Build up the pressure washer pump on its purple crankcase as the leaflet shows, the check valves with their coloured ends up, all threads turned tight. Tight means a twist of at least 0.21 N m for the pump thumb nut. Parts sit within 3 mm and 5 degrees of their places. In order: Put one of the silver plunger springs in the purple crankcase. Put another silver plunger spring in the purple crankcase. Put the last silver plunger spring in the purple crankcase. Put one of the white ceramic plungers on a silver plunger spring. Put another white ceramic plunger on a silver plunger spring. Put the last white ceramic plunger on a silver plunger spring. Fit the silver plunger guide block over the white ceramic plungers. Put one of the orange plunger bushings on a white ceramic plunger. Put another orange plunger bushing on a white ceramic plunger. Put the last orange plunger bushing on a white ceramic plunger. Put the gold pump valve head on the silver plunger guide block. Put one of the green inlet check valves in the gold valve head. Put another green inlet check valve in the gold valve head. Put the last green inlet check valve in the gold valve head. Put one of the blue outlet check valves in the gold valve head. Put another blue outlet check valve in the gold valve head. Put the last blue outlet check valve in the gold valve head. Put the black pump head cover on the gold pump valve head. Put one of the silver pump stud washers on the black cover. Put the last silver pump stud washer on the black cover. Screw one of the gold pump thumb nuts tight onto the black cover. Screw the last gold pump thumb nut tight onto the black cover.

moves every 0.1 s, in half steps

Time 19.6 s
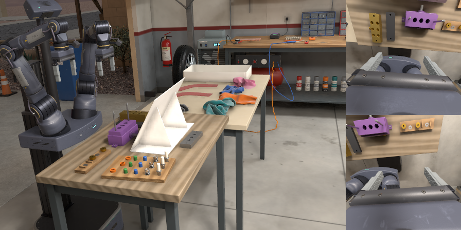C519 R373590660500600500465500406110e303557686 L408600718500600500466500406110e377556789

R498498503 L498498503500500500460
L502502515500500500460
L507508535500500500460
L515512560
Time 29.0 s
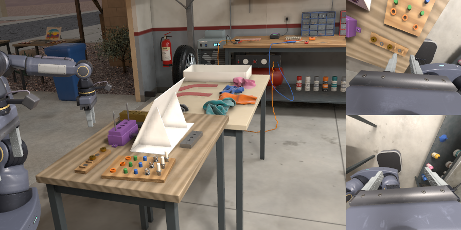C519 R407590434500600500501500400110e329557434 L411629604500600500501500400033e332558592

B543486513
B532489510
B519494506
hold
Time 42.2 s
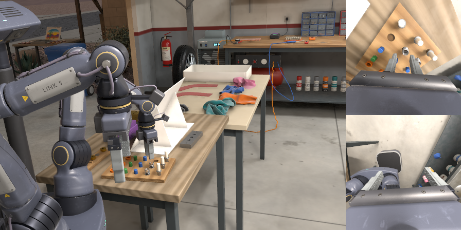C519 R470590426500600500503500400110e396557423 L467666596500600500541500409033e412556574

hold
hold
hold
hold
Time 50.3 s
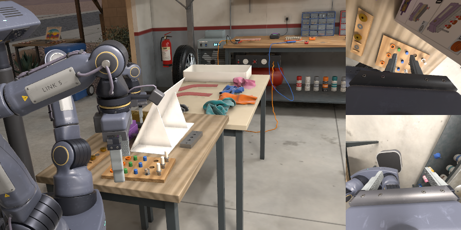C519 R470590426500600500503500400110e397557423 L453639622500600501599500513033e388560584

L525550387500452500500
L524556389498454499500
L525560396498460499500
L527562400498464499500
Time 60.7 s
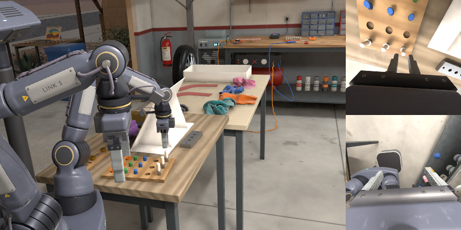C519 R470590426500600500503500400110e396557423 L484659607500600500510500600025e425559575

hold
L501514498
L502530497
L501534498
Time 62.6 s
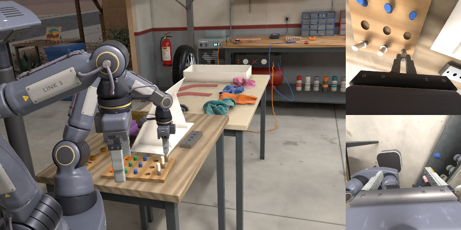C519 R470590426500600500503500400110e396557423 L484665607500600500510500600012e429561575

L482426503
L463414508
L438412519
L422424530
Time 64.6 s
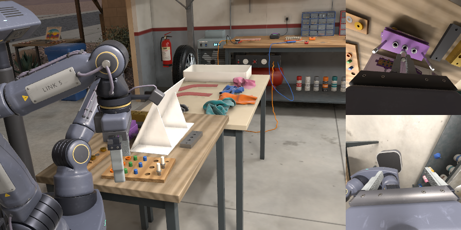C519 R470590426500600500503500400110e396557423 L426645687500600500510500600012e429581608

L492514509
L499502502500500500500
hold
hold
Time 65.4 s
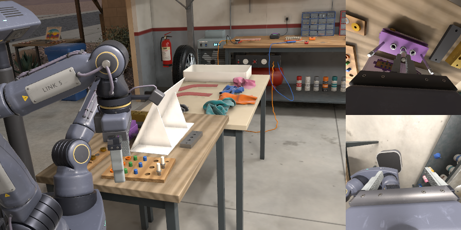C519 R470590426500600500503500400110e396557423 L426647688500600500510500600012e429583609

L501508498
L501510498
L502510497
L502510497
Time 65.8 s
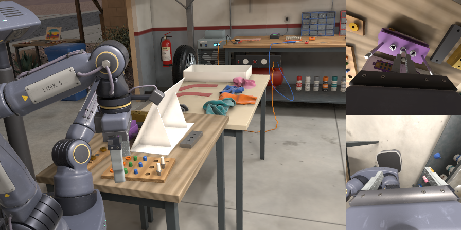C519 R470590426500600500503500400110e396557423 L426649688500600500510500600012e429583610

L499508497
L499510497
L499510497
L501510498
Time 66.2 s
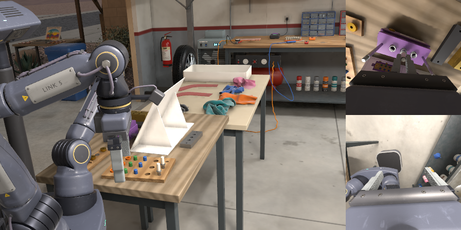C519 R470590426500600500503500400110e396557423 L426652688500600500510500600012e430584610

L501510498
L501510498
L499508497500500500512
L499506497
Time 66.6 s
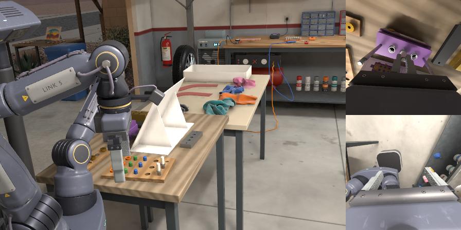C519 R470590426500600500503500400110e396557423 L426654688500600500510500600012e430584610

hold
hold
hold
hold
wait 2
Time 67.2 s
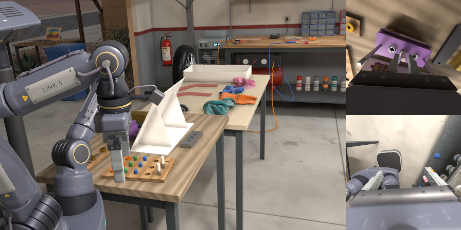C519 R470590426500600500503500400110e396557423 L426654688500600500510500600024e430584610

L502476497
L502452492
L505438475
L510438452
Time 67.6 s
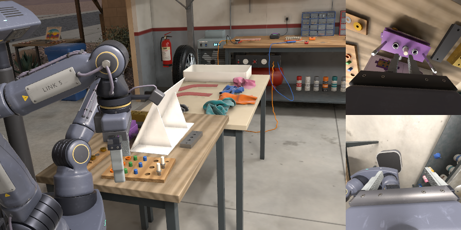C519 R470590426500600500503500400110e396557423 L427645685500600500510500600024e429581607

L519450421500502500500
L528466395
L535482383500504500500
L538496381
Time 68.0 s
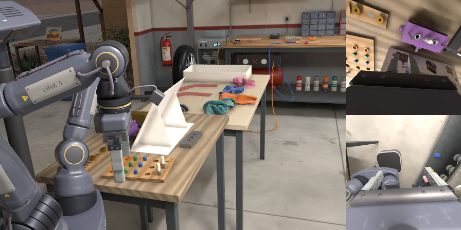C519 R470590425500600500503500400110e396557423 L433639662500600501512499599024e423564589

L544506384499504502500
L550512385499506502500
L554516386
L557518389498504499500
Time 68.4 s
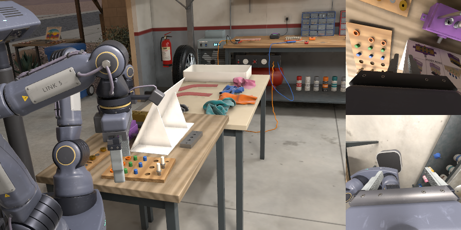C519 R470590426500600500503500400110e397557423 L444642638500600500516500599024e401557579

L562522392498506499500
L566524397500504500500
L570528398500504500500
L574530400500504500500
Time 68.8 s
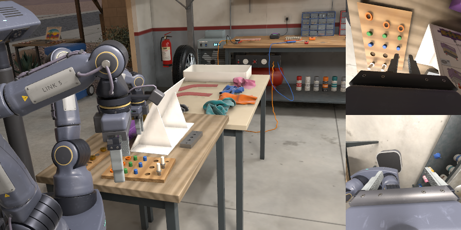C519 R470590426500600500503500400110e396557423 L458648616500600501519499598024e395558580

L575532405500504500500
L577534411498504499500
L571534419498504499500
L564532431
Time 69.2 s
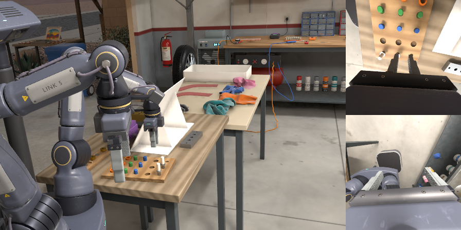C519 R470590426500600500503500400110e396557423 L474655597500600501522500598024e409557577

L547528453e560500473
L532522470e544500477
L516512484e522502490
hold
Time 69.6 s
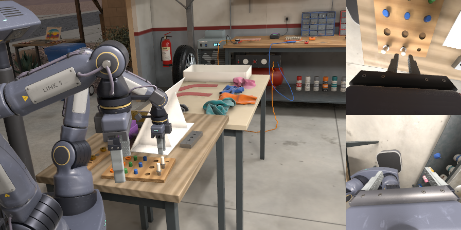C519 R470590426500600500503500400110e396557423 L480659592500600500522500598024e418557573

L501498498500502500500
hold
L498500499500500500500
L498502499
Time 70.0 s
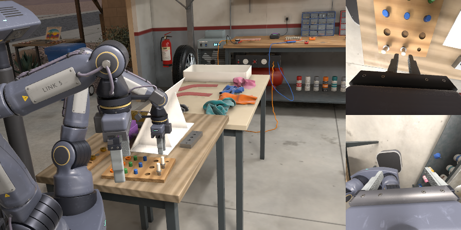C519 R470590426500600500503500400110e396557423 L480659592500600500523500597024e418557573

L501514498
L501528498
L501534498
L501530498
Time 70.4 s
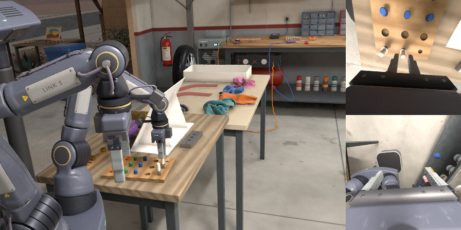C519 R470590426500600500503500400110e396557423 L480665592500600500523500597024e422558572

L499522497
L499514497
hold
L501502498
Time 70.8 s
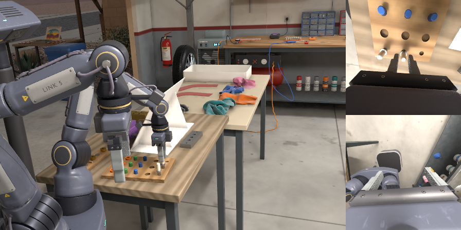C519 R470590426500600500503500400110e396557423 L480668592500600500523500597024e424558572

hold
L501500498500500500476
hold
hold
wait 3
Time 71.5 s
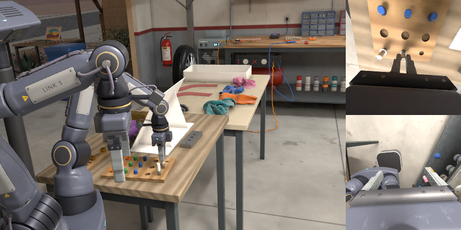C519 R470590426500600500503500400110e396557423 L480668592500600500523500597013e425558572

hold
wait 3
L498480499
L495460504
L479448520
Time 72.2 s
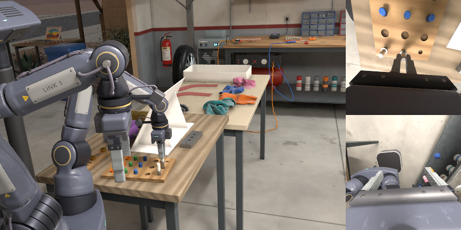C519 R470590426500600500503500400110e396557423 L480664593500600500523500597012e421558572

L461444537
L446444559
L435442573
L431446580
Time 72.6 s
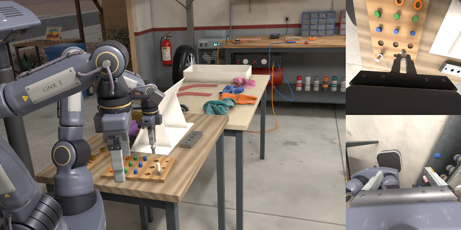C519 R470590426500600500503500400110e396557423 L469652605500600500523500597012e405557578

L429448584
L432450587
L434454587
L437456590
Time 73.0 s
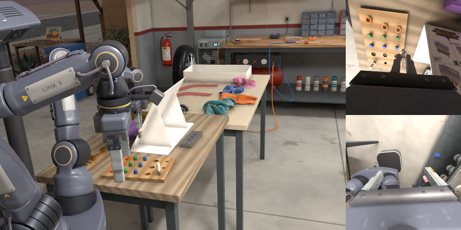C519 R470590426500600500503500400110e396557423 L453641624500600500523500597012e393558581

L437458593
L439458594
L443460596
L442462601
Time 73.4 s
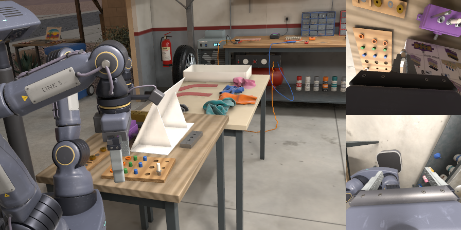C519 R470590426500600500503500400110e396557423 L440632645500600500522500597012e400557579

L447466601
L449468600
L454474596
L459484588
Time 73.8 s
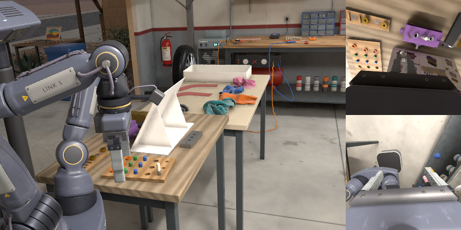C519 R470590426500600500503500400110e396557423 L428625667500600500523500597012e423565589

L464498576
L474522552
L486548527
L496570507
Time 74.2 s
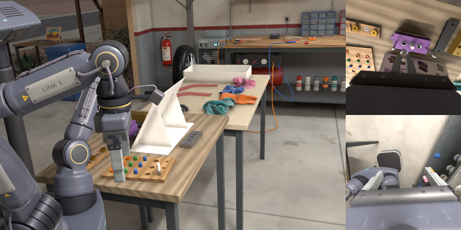C519 R470590426500600500503500400110e396557423 L423630679500600500523500597012e427574601

L498582499e520514505
L502572497
L501552498
L499526497
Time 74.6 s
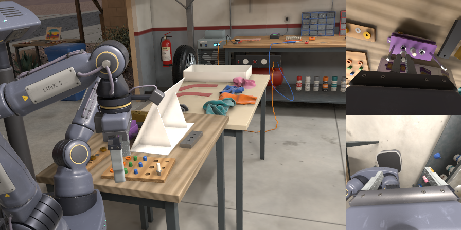C519 R470590426500600500503500400110e397557423 L423645679500600500523500597012e430576602

hold
hold
hold
hold
L501500498
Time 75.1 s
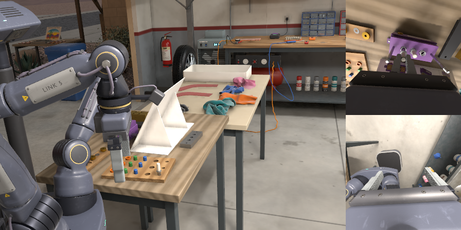C519 R470590426500600500503500400110e396557423 L423646679500600500523500597012e430576602

L501504498
L501508498
L501508498
L502508497
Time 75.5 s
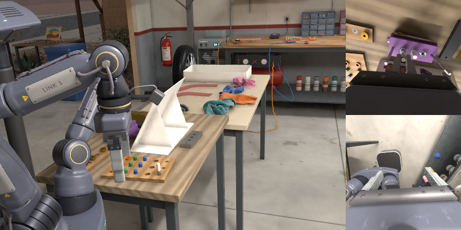C519 R470590426500600500503500400110e396557423 L423648679500600500523500597012e431577602

L500508496
L499510497
L501510498
L501508498
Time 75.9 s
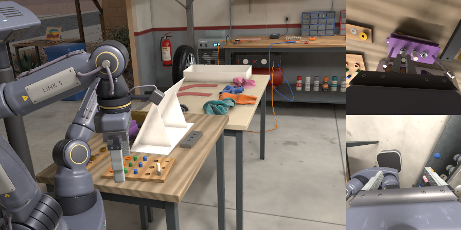C519 R470590426500600500503500400110e396557423 L423650679500600500523500597012e431577602

L499508497
L499508497
L501508498
L501510498
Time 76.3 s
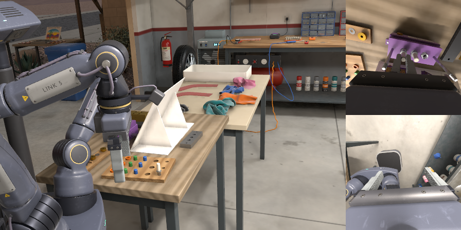C519 R470590426500600500503500400110e396557423 L423653679500600500523500597012e431578603

L499510497
L499508497500500500512
hold
L501500498
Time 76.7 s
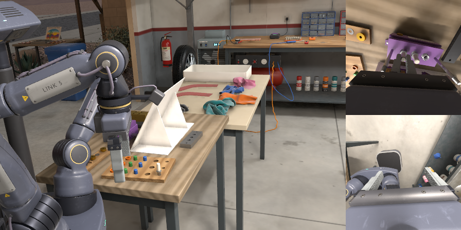C519 R470590426500600500503500400110e396557423 L423654679500600500523500597016e432578603

hold
hold
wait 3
L499474497
L499446497
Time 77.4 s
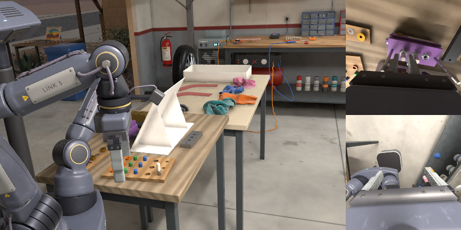C519 R470590426500600500503500400110e396557423 L423652679500600500523500597024e431578603

L501420498
L502406497
L501412494
L507424488
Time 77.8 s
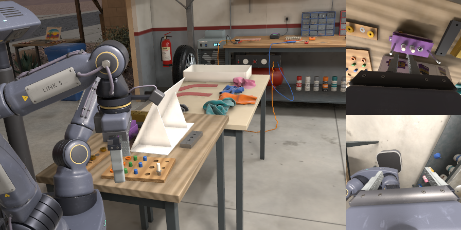C519 R470590426500600500503500400110e396557423 L423634679500600500523500597024e428574600

L520454463
L533480436500502500500
L545502413
L551514400500502500500e440442425
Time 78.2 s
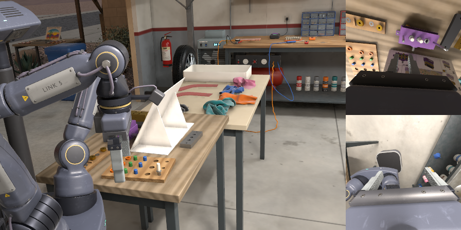C519 R470590426500600500503500400110e396557423 L429629667500600500523500597024e424565588

L555520393500504500500e409450438
L557522392500504500500
L558526390499504502500
L557528392499504502500
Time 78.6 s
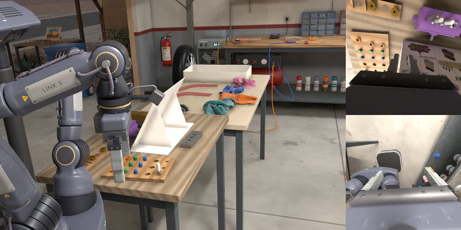C519 R470590426500600500503500400110e397557423 L441634644500600500526500597024e401557579

L557530392500506500500
L558532390
L555532393498504499500
L556534391498504499500
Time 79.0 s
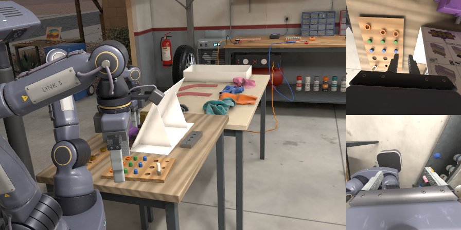C519 R470590426500600500503500400110e397557423 L454641621500600501530500595024e390559582

L557534392498504499500
L557536392500504500500
L556538394500504500500
L553538396498504499500
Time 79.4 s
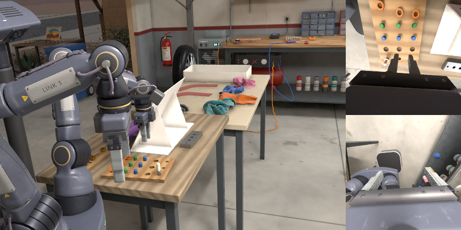C519 R470590426500600500503500400110e396557423 L466649598500600501533499594024e397558580

L551540402498504499500
L544536414
L532530438500502500500
L521524461
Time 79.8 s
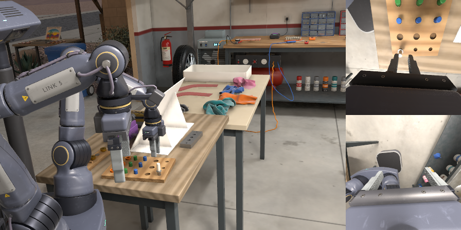C519 R470590426500600500503500400110e396557423 L475657580499600501535499594024e410556575

L511514478
hold
L501500498
hold
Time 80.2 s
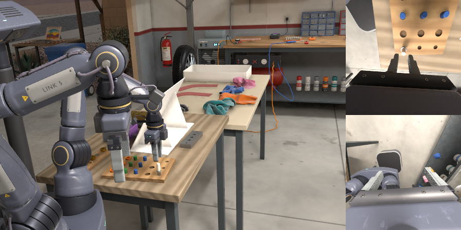C519 R470590426500600500503500400110e396557423 L476659577500600500535500594024e412556574

hold
hold
L501514498e511498490
L501530498
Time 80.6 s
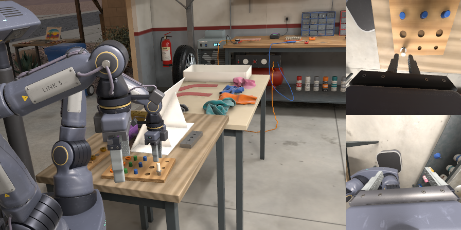C519 R470590426500600500503500400110e396557423 L477661577500600500535500594024e413556574

L501534498
L500530500
L499522497
L499516497
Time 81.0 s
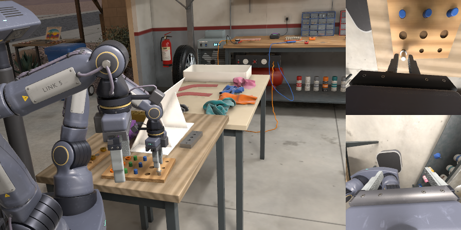C519 R470590426500600500503500400110e396557423 L477667577500600500535500594024e418557572

hold
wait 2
L501500498500500500475
hold
hold
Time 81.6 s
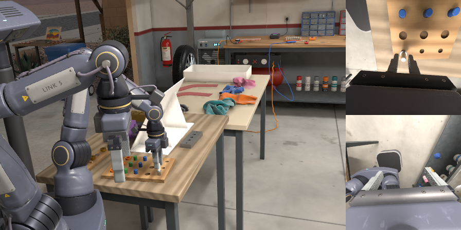C519 R470590426500600500503500400110e396557423 L477668577500600500535500594024e419557571

L501500498
hold
hold
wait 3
L500480500
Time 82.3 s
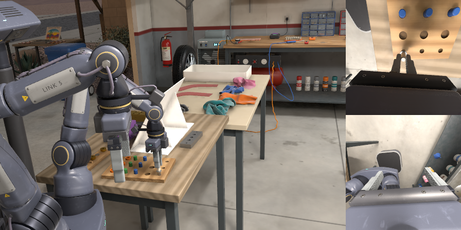C519 R470590426500600500503500400110e396557423 L477668577500600500535500594012e419557571

L495460504
L481450524
L469448544
L457444568
